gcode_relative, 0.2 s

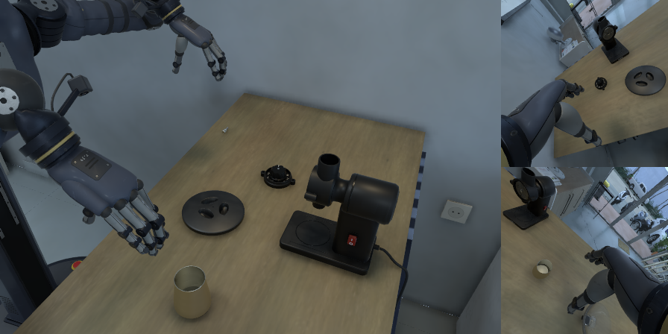R 568 -252 287, 0 0 -100, 100 0 0, 96, tips 15 -12 123, 21 106 124, 4 106 125, -13 107 122, -28 104 102. L 457 279 276, 0 0 -100, -100 0 0, 96, tips 15 12 123, 21 -106 124, 4 -106 125, -12 -107 122, -28 -104 102. Base. Camera 858 -593 717, -22 76 -61, 96 29 1

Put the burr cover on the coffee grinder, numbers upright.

M100 (base) 9.4 0.1 1.6
